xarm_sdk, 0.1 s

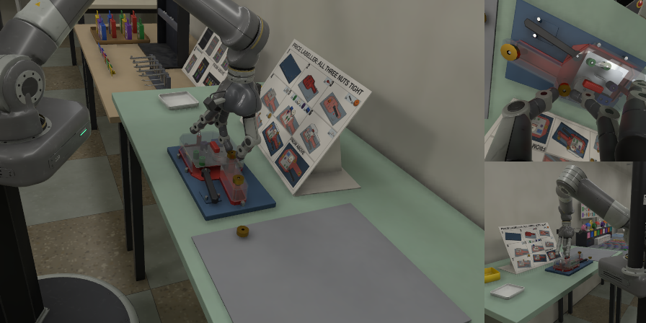R 523 142 947, 0 0 -100, -77 64 0, 18, tips 0 -24 176, 30 119 162, 0 18 177, -30 126 155. Base. Camera 608 -770 1450, -6 86 -51, 99 12 9
arm.set_servo_cartesian([523.2, 142.2, 946.9, 179.9, 0.1, -129.7])
arm.set_gripper_position(103)
arm.move_thumb(0.0, -23.7, 175.8)
arm.move_index(30.3, 118.9, 162.1)
arm.move_middle(0.0, 18.1, 177.1)
arm.move_ring(-30.3, 126.2, 155.5)
base.move(0.0, 0.0, 0.0)

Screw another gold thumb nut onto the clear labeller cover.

arm.set_servo_cartesian([521.6, 141.2, 945.7, 179.7, 0.0, -129.4])
arm.set_gripper_position(93)
arm.move_thumb(0.0, -23.8, 175.8)
arm.move_index(30.3, 120.2, 161.3)
arm.move_ring(-30.3, 126.6, 155.0)
base.move(-0.1, 0.0, 0.0)
